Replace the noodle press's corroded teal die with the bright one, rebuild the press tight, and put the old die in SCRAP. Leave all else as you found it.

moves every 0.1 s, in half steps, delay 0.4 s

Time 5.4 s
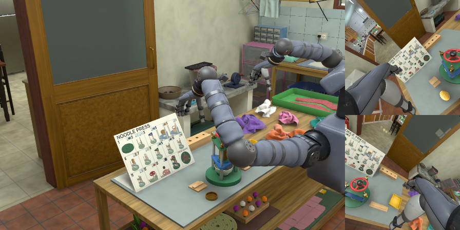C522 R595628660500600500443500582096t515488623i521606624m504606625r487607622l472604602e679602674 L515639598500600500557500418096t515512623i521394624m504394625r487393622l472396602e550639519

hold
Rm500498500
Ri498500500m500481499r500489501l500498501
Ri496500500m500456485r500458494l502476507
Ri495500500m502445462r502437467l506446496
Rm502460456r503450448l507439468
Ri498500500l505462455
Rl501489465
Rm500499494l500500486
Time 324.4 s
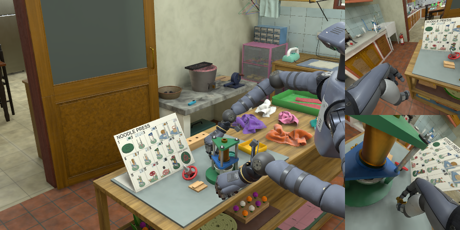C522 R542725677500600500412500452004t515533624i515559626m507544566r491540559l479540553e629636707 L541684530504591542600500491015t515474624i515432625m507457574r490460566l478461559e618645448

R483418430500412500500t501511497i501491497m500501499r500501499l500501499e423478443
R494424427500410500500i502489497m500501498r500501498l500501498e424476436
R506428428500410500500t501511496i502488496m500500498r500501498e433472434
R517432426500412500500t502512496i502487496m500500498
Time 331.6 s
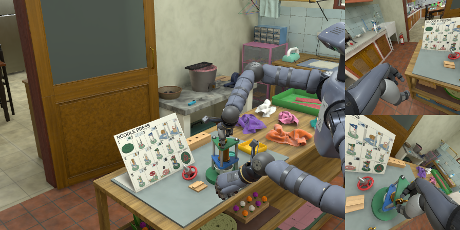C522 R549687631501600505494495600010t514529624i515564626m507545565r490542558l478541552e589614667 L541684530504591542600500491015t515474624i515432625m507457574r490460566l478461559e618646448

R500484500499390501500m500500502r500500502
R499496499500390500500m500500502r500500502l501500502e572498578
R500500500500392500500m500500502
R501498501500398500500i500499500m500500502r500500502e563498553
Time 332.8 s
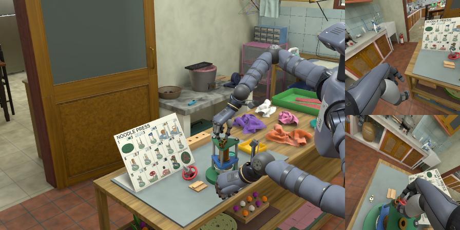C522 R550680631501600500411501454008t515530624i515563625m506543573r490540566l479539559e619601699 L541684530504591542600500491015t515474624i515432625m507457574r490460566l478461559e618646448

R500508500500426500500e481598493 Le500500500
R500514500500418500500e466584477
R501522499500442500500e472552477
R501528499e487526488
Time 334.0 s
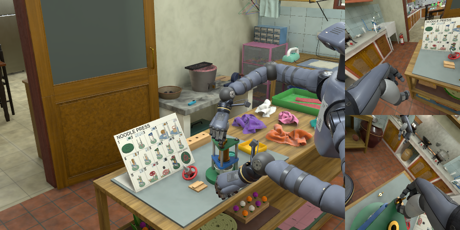C522 R549685631500600500449500414008t515530624i515563625m506543574r490540566l479539559e619620702 L541684531504591542600500491015t515474624i515432625m507457574r490460566l478461559e618646448

R500500500500570500500
R499500499500578500500
R497500500500594500500
R497500500500604500500
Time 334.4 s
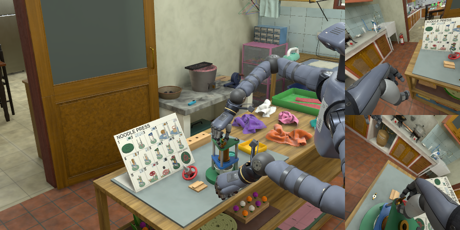C522 R549685631500600500415500447009t514530624i515564625m506543574r490540566l479539559e620614703 L541684530504591542600500491015t515474624i515432625m507457574r490460566l478461559e618646448

R499500499500608500500e429512438
R500500500500612500500
R500500500501612499500i499499500e431514422
R501502499501612499500e437476414
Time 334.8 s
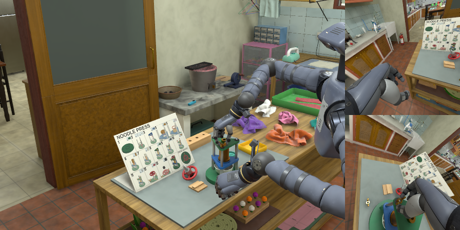C522 R549685631501600500400501506009t514530625i515564625m506543574r490540566l479539559e614618699 L541684530504591542600500491015t515474624i515432625m507457574r490460566l478461559e618646448

R500500500501612499500t502502499e447466419
R500496500501568499500
R500492500501476499500e507476507
R503486503499408499500e536462553
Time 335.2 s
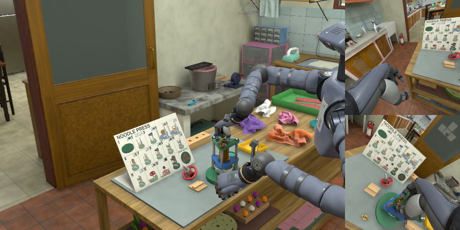C522 R549685631500600499437500578009t514530625i515563625m506543574r490540566l479539559e599622684 L541684530504591542600500491015t515474624i515432625m507457574r490460566l478461559e618646448

R504482504499386499500t501501500e554464573
R503484503500382500500t500500501e566474580
R501488499499382501500t499499501e576482580
R500488497499388501500e578488573
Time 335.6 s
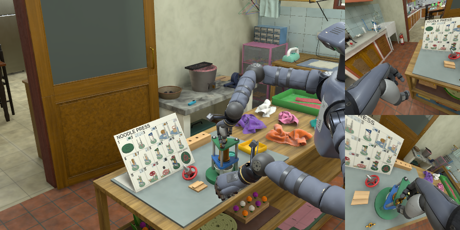C522 R549685631500600500470500596008t515531624i515563626m506543574r490540566l479539559e593616675 L540685530504591542600500491015t515474624i515432625m507457574r490460566l478461559e618646448

R499488499500396500500e569490557
R500490500500404500500e557492543
R501494501497418500500e541492528
R499498501497432500500
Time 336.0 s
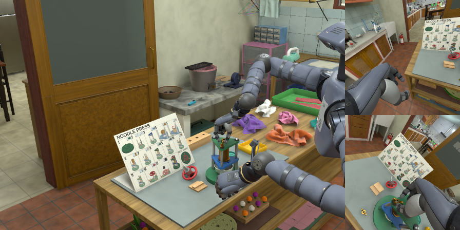C522 R549682631501600500407500538007t516531625i515563625m506543574r490540566l479539559e607609691 L541684530504591542600500491015t515474624i515432625m507457574r490460566l478461559e618646448

R497500500497440500500
R497498500499442501500
R499498501499440501500e504526507
R500500500499440501500e499556508
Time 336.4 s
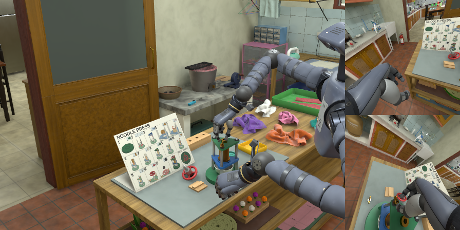C522 R550680631501600501406501467008t515530625i515563625m506543574r490540566l479539559e619607701 L541684530504591542600500491015t515474624i515432625m507457574r490460566l478461559e618646448

R500500500500440500500e493572504
R501500501500434500500e482576495
R501502501500420500500
R500502500500404500500
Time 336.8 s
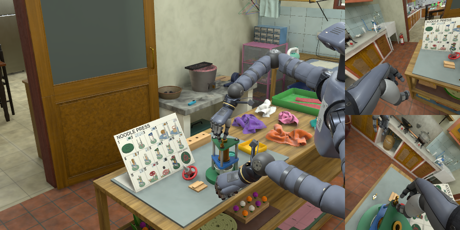C522 R549679631500600500430500429008t515530625i515563625m506543574r490540566l479539559e620609702 L541684530504591542600500491015t515474624i515432625m507457574r490460566l478461559e618646448

R499506499501394501500
R500514497501390501500
R500522497500422500500
R500528500501472499500
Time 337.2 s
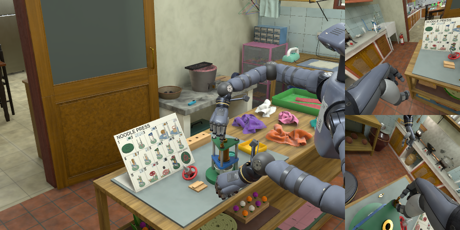C522 R549680632500600500474500403008t515530625i515563625m506543574r490540566l479539559e617624701 L541684531504591542600500491015t515474624i515432625m507457574r490460566l478461559e618646448

R501524504503534500500e521502521
R503512503501586501500e555490556
R503502503500604500500
R501500501500602500500e563476553
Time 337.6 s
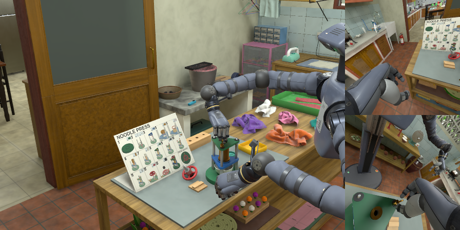C522 R549682631500600499545499411008t515530625i515563625m506543574r490540566l479539559e603630689 L541684530504591542600500491015t515474624i515432625m507457574r490460566l478461559e618646448

R500498500499592501500i500500499e549460540
R500498497499578501500i500499500
R500498497499566501500i500499500
R500498500500562503500t502500499i500500501m500500501
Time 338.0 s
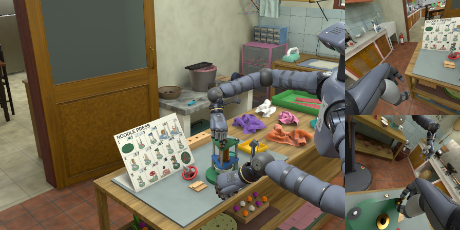C522 R549686631501600501498501400008t514530625i515563626m506543574r490540566l479539559e612629697 L541684530504591542600500491015t515474624i515432625m507457574r490460566l478461559e618646448

R501500501500562500500e504466502
R503500500500564500500
R501500499500566500500i500499499
R499500499500568500500
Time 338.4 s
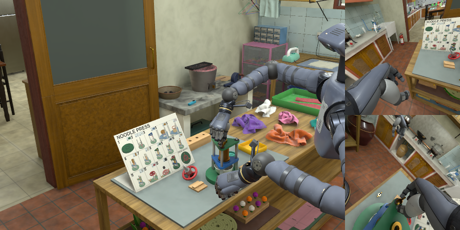C522 R549686631500600500441500419009t514530625i515563625m506543574r490540566l479539559e620621703 L541684530504591542600500491015t515474624i515432625m507457574r490460566l478461559e618646448

R497500500500576500500i500498499
R499500501500588500500t501499500e457514469
R500500500500598500500t501504500i501494499m500500499l500500499
R499500499500608500500t501508498i501490497m500500497r500500497l500500497e427512439
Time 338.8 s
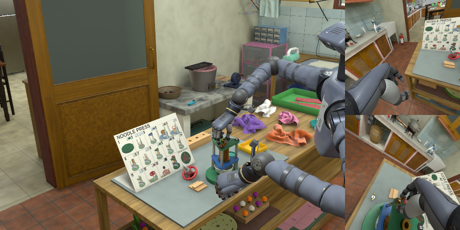C522 R550686631500600500410500456009t515530624i515564626m506543575r490540566l479539559e620617703 L541684530504591542600500491015t515474624i515432625m507457574r490460566l478461559e618646448

R499500499500616500500t501511498i501489497l501500497
R500500500501618499500t501508498i501492498m500500497r500500497e426520416
R501500499501618499500t501505499i501495499m500500497r500500497l501501498e430490412
R501502499501618499500t501503499i500497499m500500497r500500497l500500498e440448409
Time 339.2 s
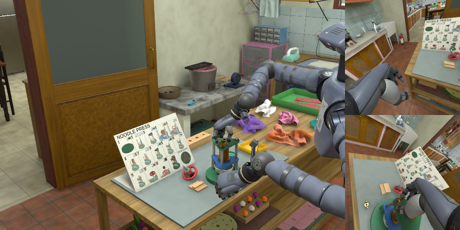C522 R549686631500600500402500519009t515529624i516563625m506543575r490540566l479539559e612621697 L541684530504591542600500491015t515474624i515432625m507457574r490460566l478461559e618646448

R501500499501596499500t501501500i500498500m500500497r500500497l500500498e458442425
R501498499500548497500t501501500i500499500m500500497r500501498l500501498
R500500500500514497500t501500500i500499500m500500499r499502500l500501500
Rt502499500i500500499m500500501r499501501l500500501
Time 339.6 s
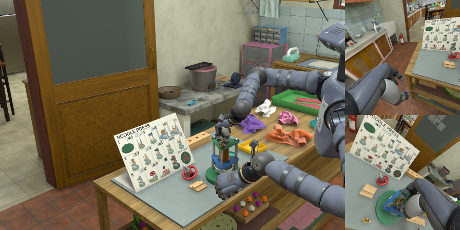C522 R549686631499600499453500588004t514533624i516559625m507543571r490540562l479540556e596622680 L541684530504591542600500491015t515474624i515432625m507457574r490460566l478461559e618646448

R501500501m500500502r500500502l500499502
Ri500501500m500500503r500500502l500499502
R499498499500494500500t501501500r500500502e503488503
R499494499499456501500t501503500i500498500m500500501r500500501e513454515
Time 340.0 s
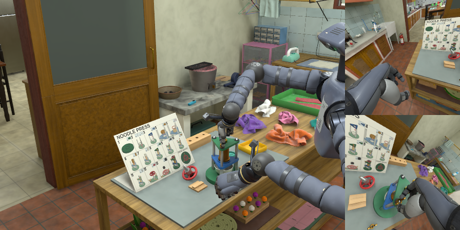C522 R549686631500600500495500600005t514532624i516560625m507544567r490541560l479541554e591615670 L541684530504591542600500491015t515474624i515432625m507457574r490460566l478461559e618646448

R500488500499412501500m500500499r500500499l501500500
R501486501500392500500l501500499
R503486503500388500500t499497501i499504501m499500502r500500502l500500502
R501486501500388500500m499501503r500501503l500500502e566478578
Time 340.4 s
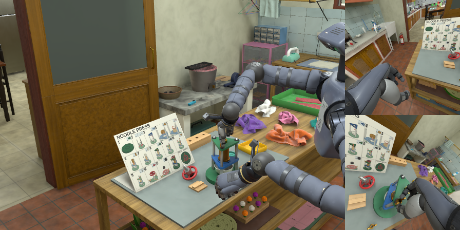C522 R549686631500600500493500600006t515531624i516561625m507543570r490541562l478540556e591614670 L541684530504591542600500491015t515474624i515432625m507457574r490460566l478461559e618646448

R500486500500388500500m500500502e575484578
R500486500499392501500t500499500m500500502r500500502l500500502e575492570
R500488500499398501500m500500502e567494558
R501492501499412501500m500500502e549494537
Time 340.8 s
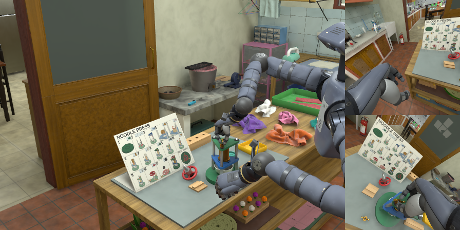C522 R549683631500600500427500568004t515533624i516560625m507543570r490541562l479540556e600606683 L541684530504591542600500491015t515474624i515432625m507457574r490460566l478461559e618645448

R499496501497430500500r500499501e530488519
R499500501499442499500
R497498500500444500500
R497498500500444500500
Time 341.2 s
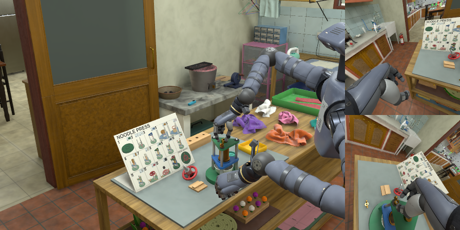C522 R549680631500600501400500492008t515530625i515563626m506544573r490541565l478540559e615603697 L541684530504591542600500491015t515474624i515432625m507457574r490460566l478461559e618645448

R499498501499446501500e504532510
R499500501499446501500l501499500e502566517
R501502501500446500500e500576516
R501502501500436500500e490586504
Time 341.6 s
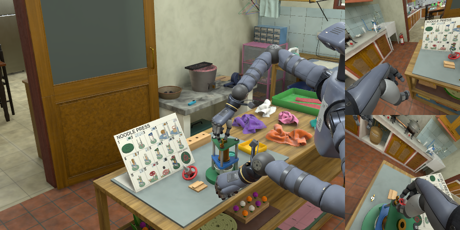C522 R549680631501600500416501446008t515530624i515563626m506543574r490540566l478540559e619601699 L541684530504591542600500491015t515474624i515432625m507457574r490460566l478461559e618645448

R500502500501418501500e472592487 Le499502501
R500502500501404501500
R500508500500396500500
R499514499500400500500
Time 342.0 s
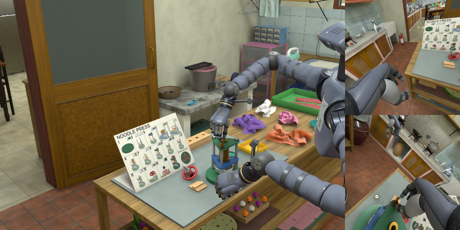C522 R549680631500600500444500417008t515530624i515563626m506543574r490540566l479539560e619612702 L541684530504591542600500491015t515474624i515432625m507457574r490460566l478461559e618645448

R499524499500438500500
R500528500500490500500
R503520503503550500500e534500532
R503508503503592500500e560486556
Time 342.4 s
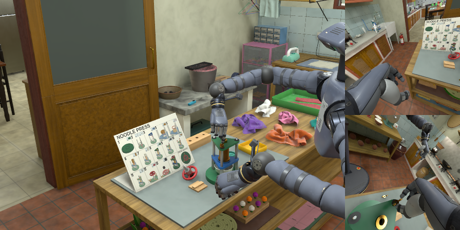C522 R549681631500600500510500401008t515530624i515563626m506543574r490540566l479539560e610627695 L541684530504591542600500491015t515474624i515432625m507457574r490460566l478461559e618646448

R503500503500600500500e561478553
R501498499499592501500
R500498497499584501500
R499498499499572501500i500499499
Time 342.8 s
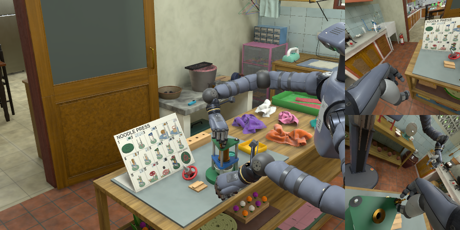C522 R549686631500600500520500402008t515530624i515563626m506543574r490540566l479539560e608630693 L541684530504591542600500491015t515474624i515432625m507457574r490460566l478461559e618645448

R500498500500564500500t502500500e514464509
R503498500500564500500
R501500499500566500500t502501500e500478500
R500500500500568500500i500499500
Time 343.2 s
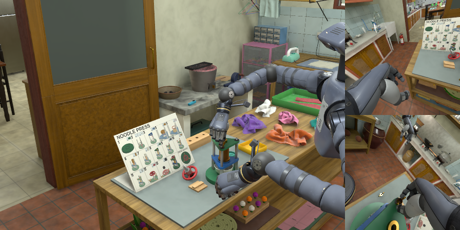C522 R549686631500600500452500412009t514530624i515564626m506544574r490540566l479539560e619625702 L541684530504591542600500491015t515474624i515432625m507457574r490460566l478461559e618646448

R499498499500570500500
R499500499500578500500
R500500500500592500500e452514467
R500500500500604500500
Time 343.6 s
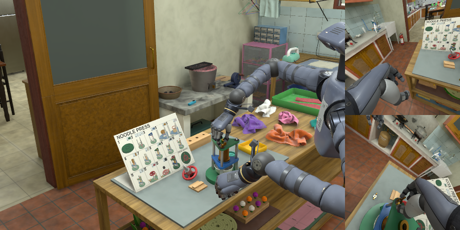C522 R549686631500600500416500445009t514530625i515564625m506544574r490540566l479539560e621619704 L541684530504591542600500491015t515474624i515432625m507457574r490460566l478461559e618646448

R499500499500610500500e425514433
R499500499501614499500
R499500499501616499500e427514418
R501500499500614497500t502502499i499499500e433480415
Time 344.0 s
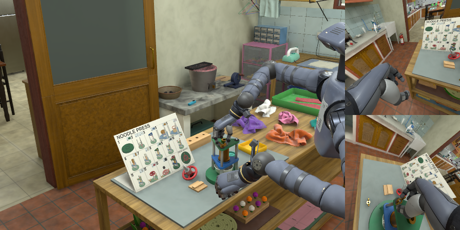C522 R549686631500600499400500502009t515530625i515564625m506544574r490540566l479539560e615621700 L541684530504591542600500491015t515474624i515432625m507457574r490460566l478461559e618645448

R501500499502614496500e442442410
R500496500503570497500e465440440
R500490500501480499500i500498500
R501486501500410500500i500498499e535462552
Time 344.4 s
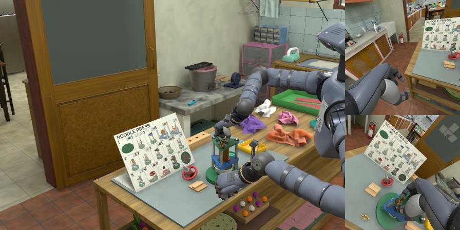C522 R549686631499600499436500577009t515530625i515563625m506544574r490540566l479539560e600625684 L541684530504591542600500491015t515474624i515432625m507457574r490460566l478461559e618646448

R504484504500386500500i500500499e554462573
R504484504499384499500t499499501i500501500e565470576
R501486499499384499500e576482582
R500488497500386500500e578490575
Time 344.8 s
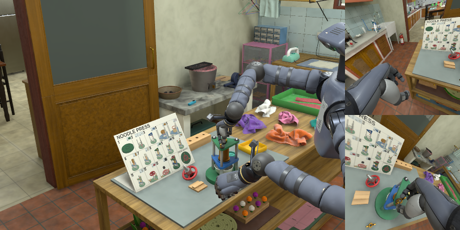C522 R549685631500600500470500595008t516531624i515563626m506544574r490540566l479539560e593614674 L540684530504591542600500491015t515474624i515432625m507457574r490460566l478461559e618645447

R500490500500396500500e570490561
R501492501499406501500e556490542 Le501508501
R499494501499420501500
R499496501497434500500
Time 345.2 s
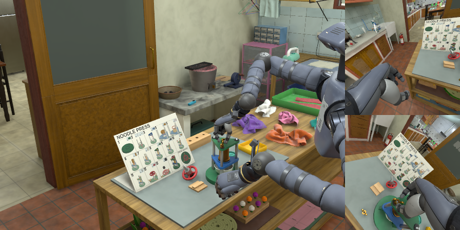C522 R549682631500600500408501538008t516530625i515563625m506544574r490540566l479539560e607608691 L541684531504591542600500491015t515474624i515432625m507457574r490460566l478461559e618645447

R499498501499442499500
R497500500500444500500
R497500500499442501500e502532509
R499500501499440501500e501566513
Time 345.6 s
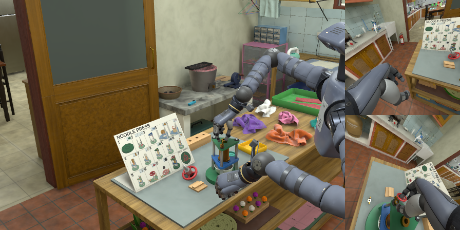C522 R550680631500600501405500468008t515530625i515563625m506544574r490540566l479539560e618605700 L541684530504591542600500491015t515474624i515432625m507457574r490460566l478461559e618646448

R500500503499440501500e495576507
R501500501500438500500e489578499
R500500500501422501500e474586483
R499502499501404501500e453576462
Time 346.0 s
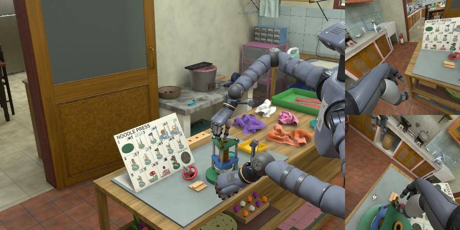C522 R549680631500600500428500430008t515530625i515563625m506544574r490540566l479539560e620607702 L541684530504591542600500491015t515474624i515432625m507457574r490460566l478461559e618646448

R500506500500392500500
R500512500500386500500
R500520497500418500500
R500528497503466500500
